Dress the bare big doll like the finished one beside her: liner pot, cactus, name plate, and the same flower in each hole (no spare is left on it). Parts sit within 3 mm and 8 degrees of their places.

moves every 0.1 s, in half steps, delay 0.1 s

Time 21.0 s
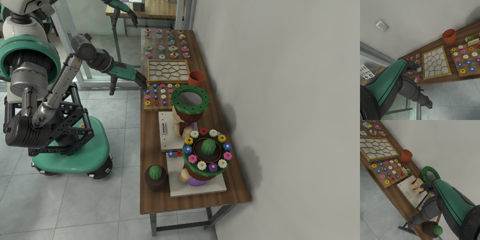C550 R463624387500600500589501546096t515488623i521606624m504606625r487607622l472604602e393632337 L438619499500600500412500453096t515512623i521394624m504394625r487393622l472396602e364594552

hold
R499494498 L497494499
R497482499e506496504 L497482499e507506497
R497466499e509484505 L497466499e510504493
R497452499501500497500e506466504 L497452497501500497500e506488489
R497448497e506460504 L495448498e503482488
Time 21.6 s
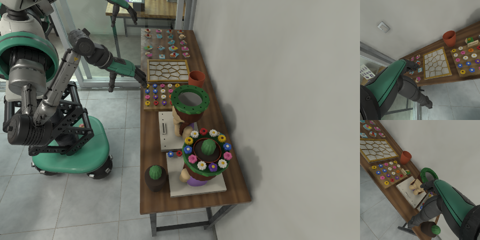C550 R462619387500600500589500546096t515488623i521606624m504606625r487607622l472604602e394631338 L438614499500600500412500453096t515512623i521394624m504394625r487393622l472396602e366595551

R497440499e508452503 L497440499e502476484
R500444500e505450502 L500446500e502472484
R501454502e500454500 L503454501e499472487
R500458500e498458501 L501460502e497472488
R500456500e498454501 L500456500e497470488
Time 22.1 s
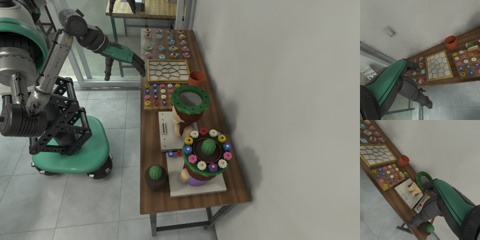C550 R462606387500600500589500546096t515488623i521606624m504606625r487607622l472604602e396619338 L438600499501600501412501453096t515512623i521394624m504394625r487393622l472396602e366588547

R500454500e498452501 L500454500e499470487
R501456502e498452501 L500456500e499470487
R501454502500500500500e501454502 L501456502e499472487
R501456502e501456502 L503458501499500503500e501476487
R503462501e502462504 L503464501e502482486
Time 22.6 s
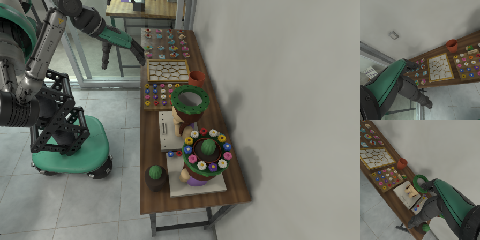C550 R462594387500600500589500546096t515488623i521606624m504606625r487607622l472604602e395607338 L438588499501600501412501453096t515512623i521394624m504394625r487393622l472396602e365581544

R503472501e501474506 L503474501e501488488
Re504490509 Le503502488
hold
R500502500499500503500
hold
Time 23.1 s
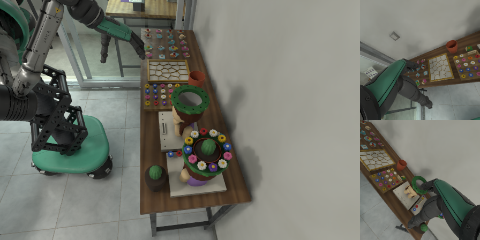C550 R462590387500600500589500546096t515488623i521606624m504606625r487607622l472604602e396602340 L438585499500600500412500453096t515512623i521394624m504394625r487393622l472396602e366579541

R500496500500500500500
hold
Lt500501499i500498499
Lt500508497i500491496m500495498r500498499l500499500
Lt499515492i500484491m500490494r500492495l499495497
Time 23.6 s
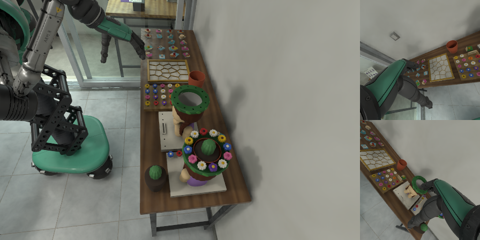C550 R462590387500600499589500546096t515488623i521606624m504606625r487607622l472604602e396601340 L438584499500600500412500453096t515512623i521394624m504394625r487393622l472396602e366579541

Lt500519487i500479485m500482487r500483489l499489492
Lt500516487i500484488m500482486r500482487l498482484
Lt500510491i500490490l499487487
Li500495494m500493494r500493494
Lt500502498m500497498r500495496l499496496
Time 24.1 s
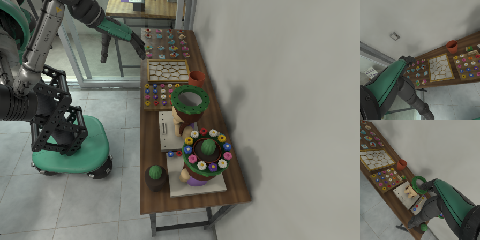C550 R463589387500600499589500546096t515488623i521606624m504606625r487607622l472604602e396601340 L438584499500600500412500453096t515535608i521372609m504372610r487373608l471380589e366579541

Li500499499
Lt500500499l499496496 B502497497
Ll499497496 B507490487
B514480474
B520469461
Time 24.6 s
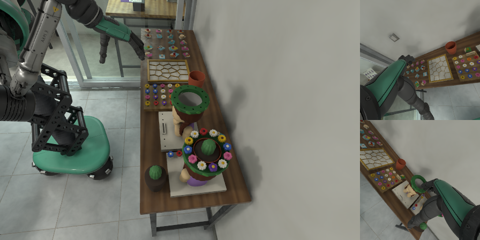C550 R462589384500600499590500544096t515488623i521606624m504606625r487607622l472604602e396601338 L441584496501600500411500455096t515536606i521370607m504369608r487369604l469376584e368579540

Ll500499499 B526459451
B531451441
B534446434
B535443429
B535442428
